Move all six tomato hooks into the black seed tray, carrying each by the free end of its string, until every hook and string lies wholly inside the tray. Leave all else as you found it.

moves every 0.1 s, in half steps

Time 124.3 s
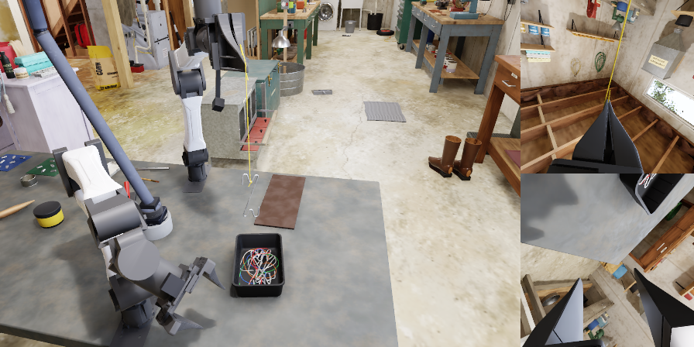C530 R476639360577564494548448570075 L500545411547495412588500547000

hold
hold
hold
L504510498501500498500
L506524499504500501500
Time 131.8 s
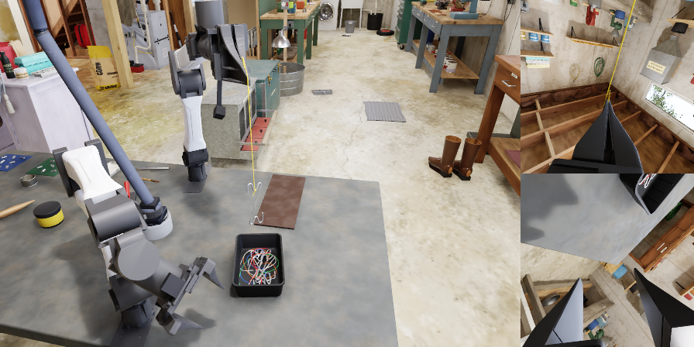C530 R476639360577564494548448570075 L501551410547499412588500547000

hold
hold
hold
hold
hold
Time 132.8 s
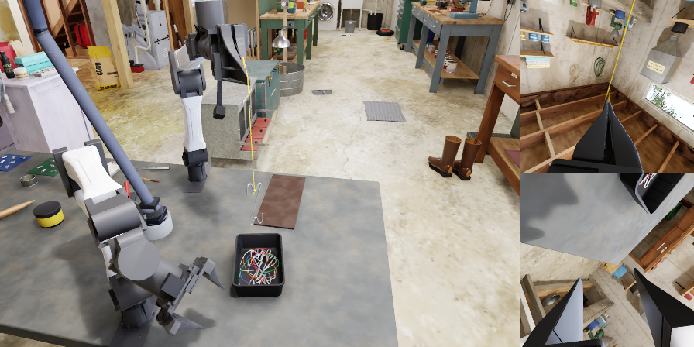C530 R476639360577564494548448570075 L501551410547499412588500547000

hold
hold
hold
hold
hold
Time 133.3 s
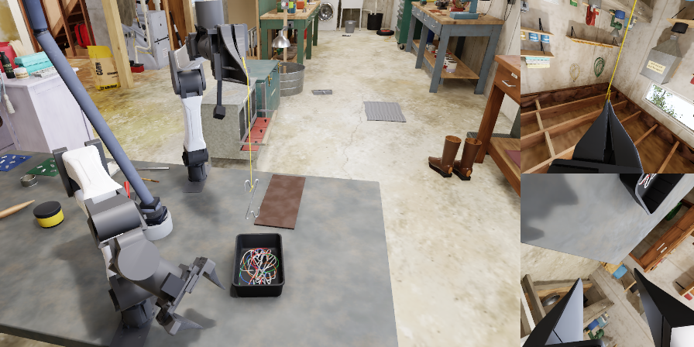C530 R476639360577564494548448570075 L501551410547499412588500547000

hold
hold
hold
hold
hold
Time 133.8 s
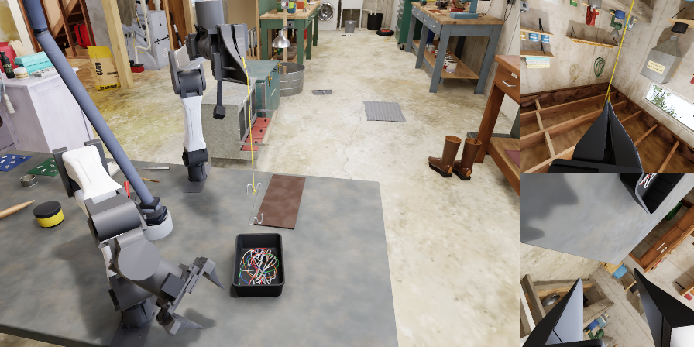C530 R476639360577564494548448570075 L501551410547499412588500547000

hold
hold
hold
hold
hold
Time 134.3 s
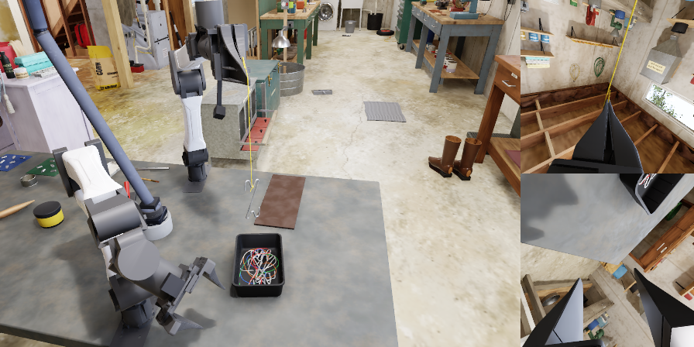C530 R476639360577564494548448570075 L501551410547499412588500547000

hold
hold
hold
hold
hold
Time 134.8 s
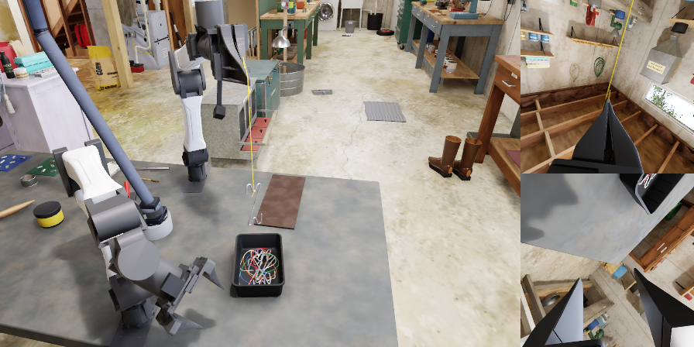C530 R476639360577564494548448570075 L501551410547499412588500547000

hold
hold
hold
hold
hold
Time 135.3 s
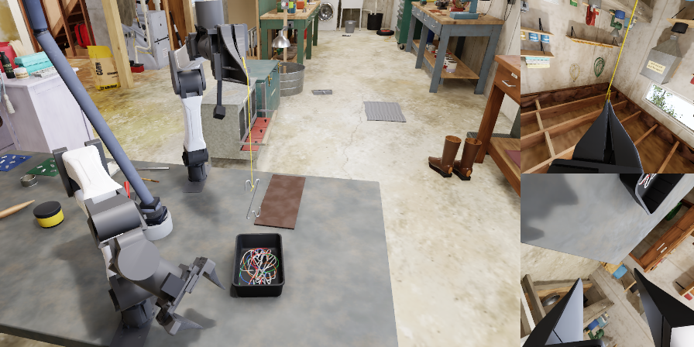C530 R476639360577564494548448570075 L501551410547499412588500547000

hold
hold
hold
hold
hold
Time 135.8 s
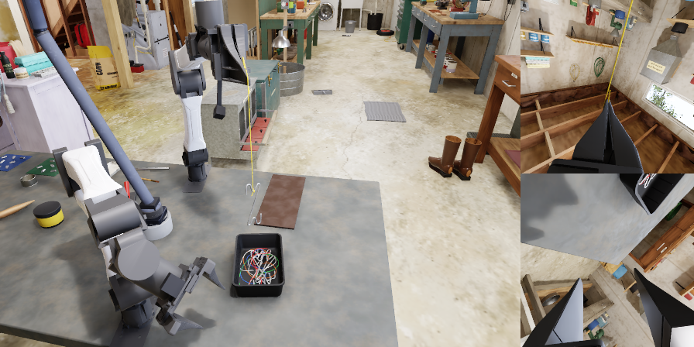C530 R476639360577564494548448570075 L501551410547499412588500547000

hold
hold
hold
hold
hold
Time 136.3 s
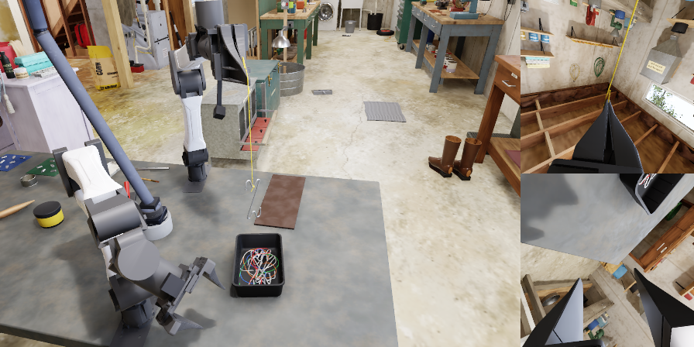C530 R476639360577564494548448570075 L501551410547499412588500547000

L499502517500500500500
L502522525504500501500
L506536531507500504500
L509538530509498505500
L509540530509496505500
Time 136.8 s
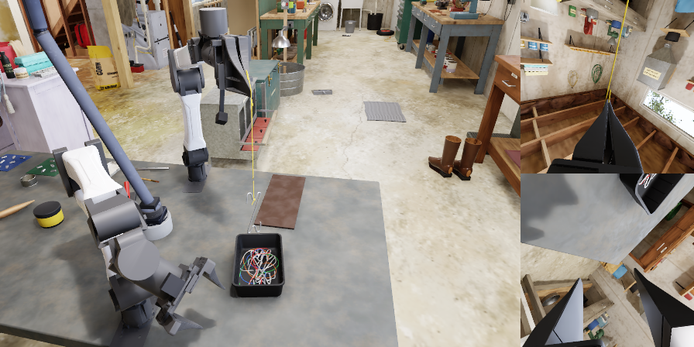C530 R476639360577564494548448570075 L502559414548506412588500548000

L506544534511496506500
L505546538512496507500
L507546542512496507500
L504548545511496509500
L503550544511496509500
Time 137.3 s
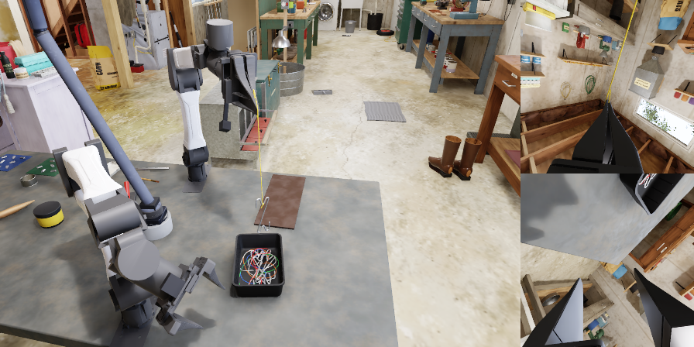C530 R476639360577564494548448570075 L504570420550516415586499550000

L502546533512496507500
L499548520514498509500
L499558504515500510500
L503568487515500513500
L510566454514502511500
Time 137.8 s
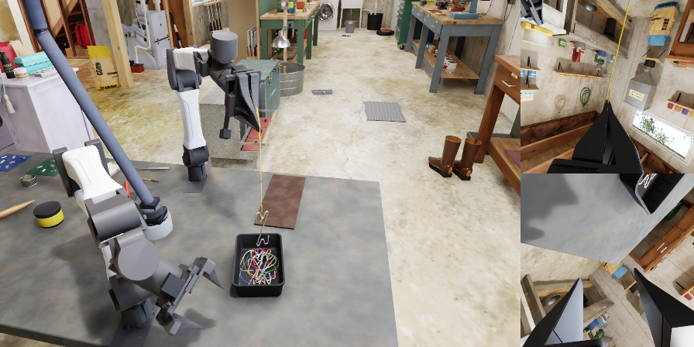C530 R476639360577564494548448570075 L504582424550529418586499552000

L513566428515502510500
L503568430515502510500
L490572453517504511500
L484584476520504514500
L482594485521504515500
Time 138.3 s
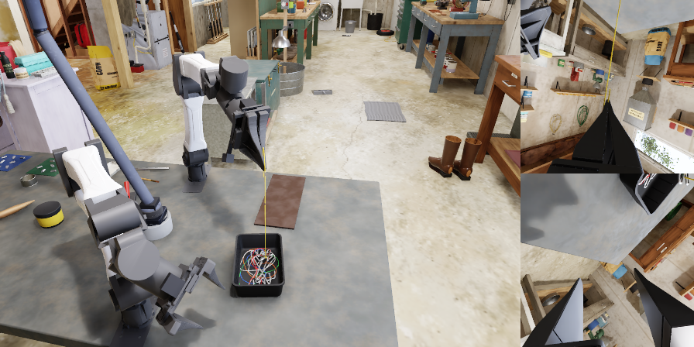C530 R476639360577564494548448570075 L505599412545544422587499549000

L481598492521502515500
L481602497521502515500
L483606499524500515500
L486610504526500516500
L494608523526500516500
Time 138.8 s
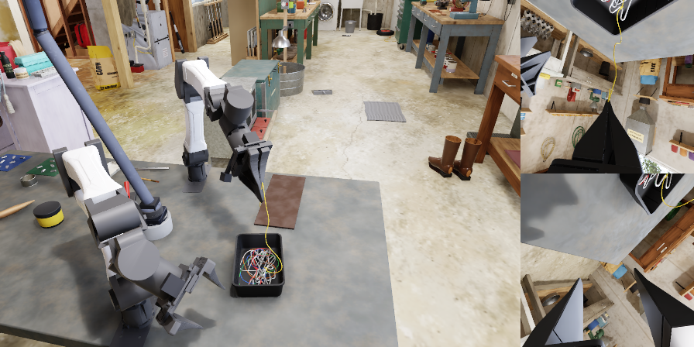C530 R476639360577564494548448570075 L502619411540558429588499548000

L501604543526502516500
L497602541524502515500
L493604530524502515500
L485596503521500512500
L484586479516498508500
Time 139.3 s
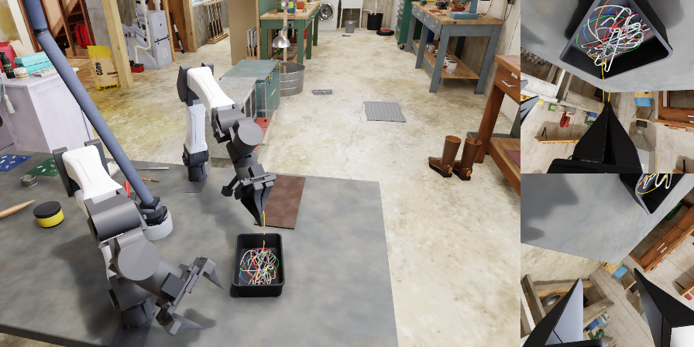C530 R476639360577564494548448571075 L501639416532573440588500547000

L488584464512498507500
L494578454506502505500
L505566457502504501500
L511550468
L511528478
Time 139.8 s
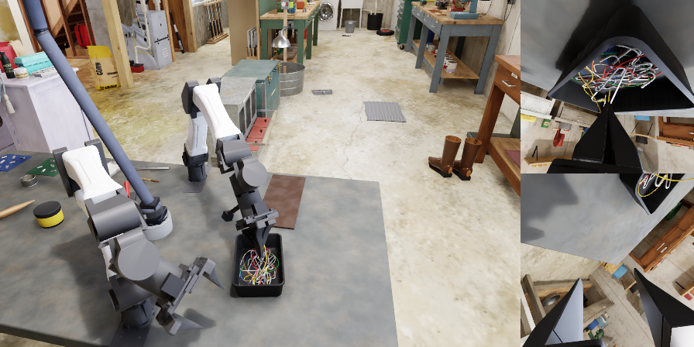C530 R476639360577564494548448570075 L500657410530579446588500547000

L504512483496504499500
hold
hold
L501508493500502500500
L502508494
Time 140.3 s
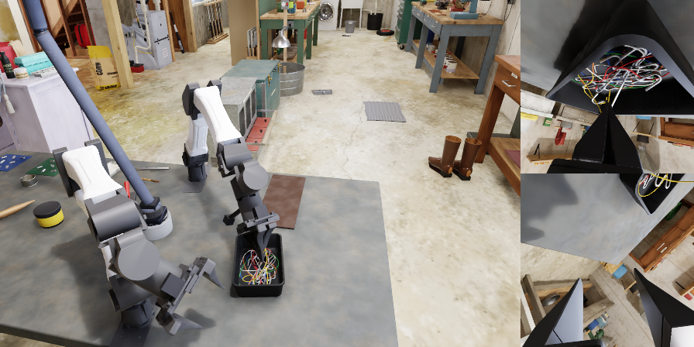C530 R476639360577564494548448571075 L501658409529578444588500547000

hold
hold
hold
hold
hold
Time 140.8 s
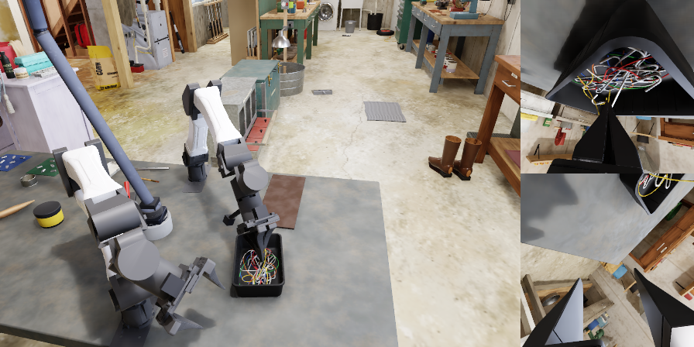C530 R476639360577564494548448570075 L501658409529578444588500547000

hold
hold
L502506494500502500524
hold
hold
hold
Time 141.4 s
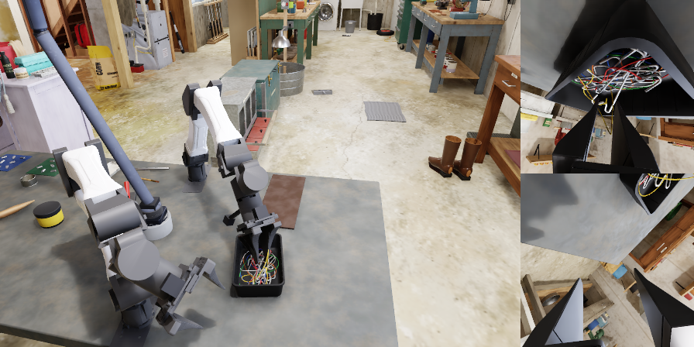C530 R476639360577564494548448570075 L501658409529578444588500547024

hold
hold
hold
hold
hold
hold
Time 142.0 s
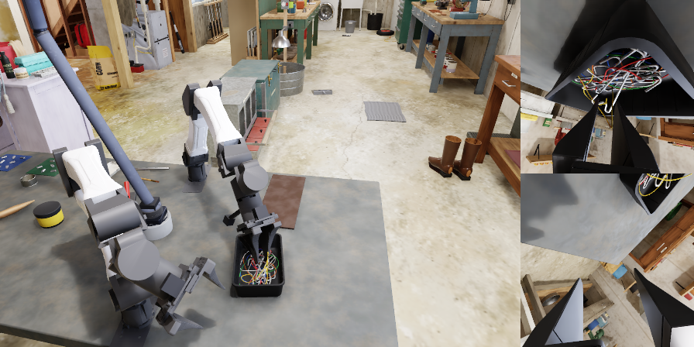C530 R476639360577564494548448570075 L501658409529578444588500547024

hold
hold
hold
hold
hold
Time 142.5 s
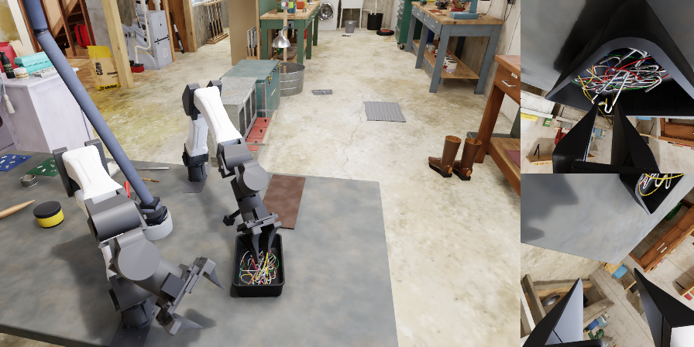C530 R476639360577564494548448570075 L501658409529578444588500547024

hold
hold
hold
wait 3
L500504497500502500512
L494500511
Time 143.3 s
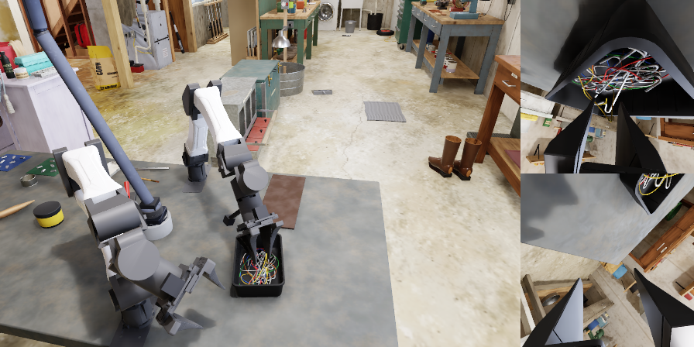C530 R476639360577564494548448570075 L501658409529578444588500547036

L485494527
L475484539502502501500
L478470539
L480464527
L482470524
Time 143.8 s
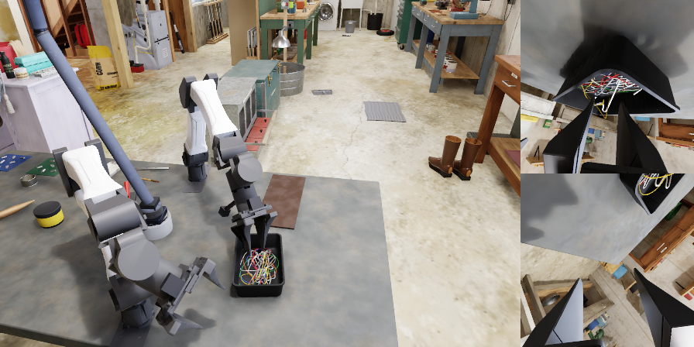C530 R476639360577564494548448570075 L497656417529578445588500547036

L487482515
hold
hold
hold
hold
hold
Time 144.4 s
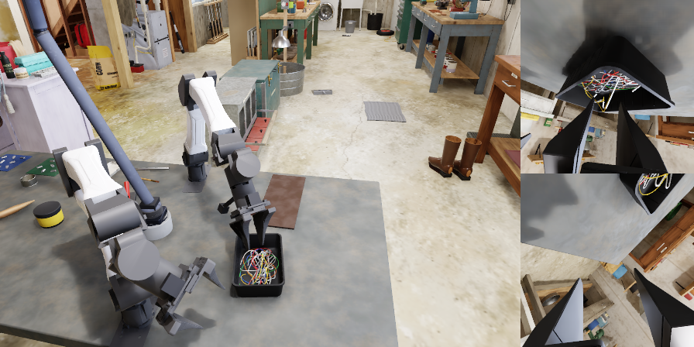C530 R476639360577564494548448570075 L496655418529578445589500547036

hold
hold
hold
hold
hold
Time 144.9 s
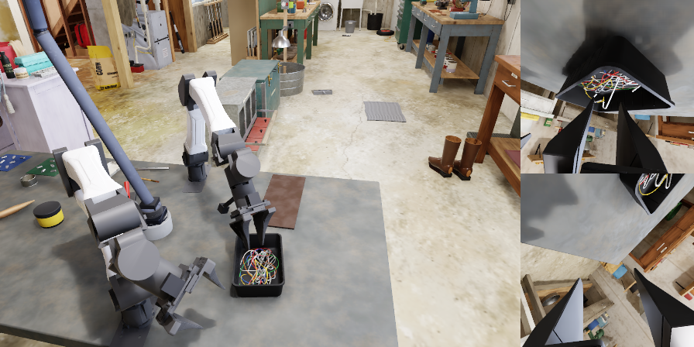C530 R476639360577564494548448570075 L496655418529578445589500547036

hold
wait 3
L496498489502502501500
L499502473
L504508454502500501500
L507514448
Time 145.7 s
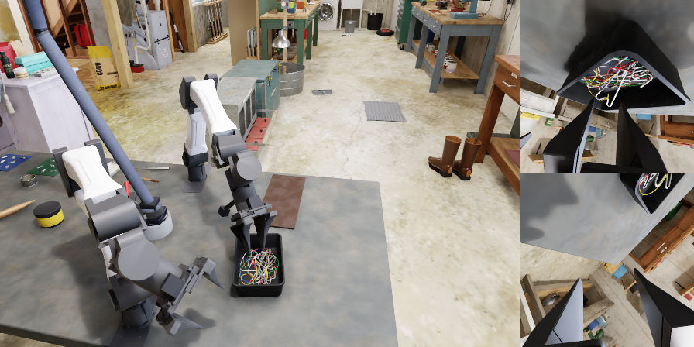C530 R476639360577564494548448570075 L497654412529578444589500546036

L507518454
L505518463
L504516470
L503514474
L500510484
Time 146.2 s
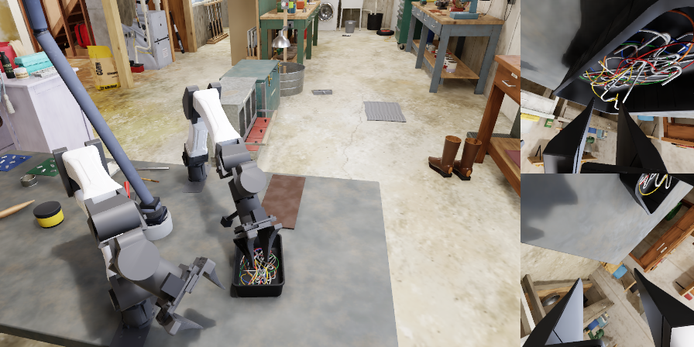C530 R476639360577564494548448570075 L499656404528578445589500546036

hold
L497508497503498500500
hold
hold
L503510490
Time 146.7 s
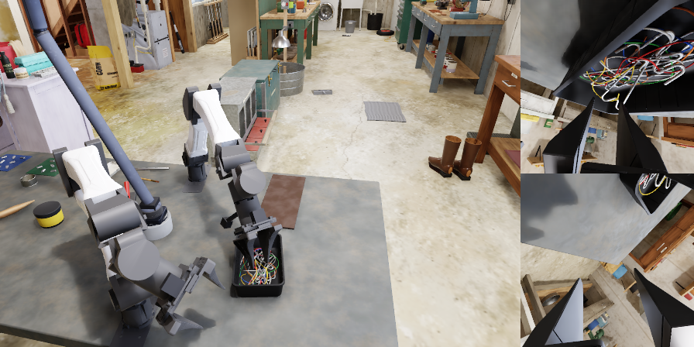C530 R476639360577564494548448570075 L499656404529578445589500546036

L508512481
L515512476
L516512477
L516512477
L515512479
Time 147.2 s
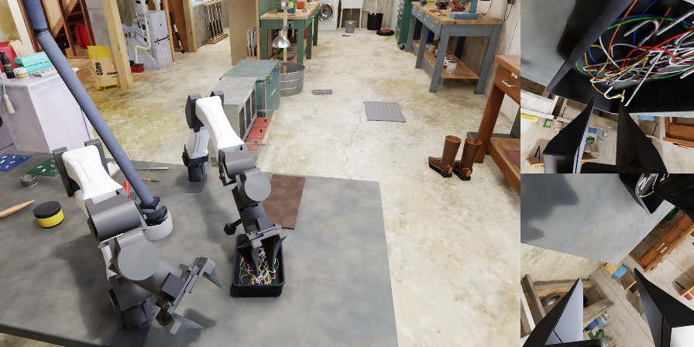C530 R476639360577564494548448570075 L503657398529578445589500546036

L514512480
L510512485
L506506499
L500498516
L488486527502500501500
